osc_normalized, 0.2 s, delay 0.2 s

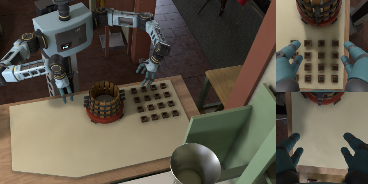R 415 -209 1102, 5 7 -100, 98 -17 3, 90, tips 19 -53 131, 19 53 131, -19 52 131, -19 -52 131. L 532 225 1075, -13 -40 -91, -94 35 -2, 90, tips 18 53 131, 19 -53 131, -19 -53 131, -19 53 131. Base. Camera 1499 -645 2455, -49 43 -76, 59 80 7

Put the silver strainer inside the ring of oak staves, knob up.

done
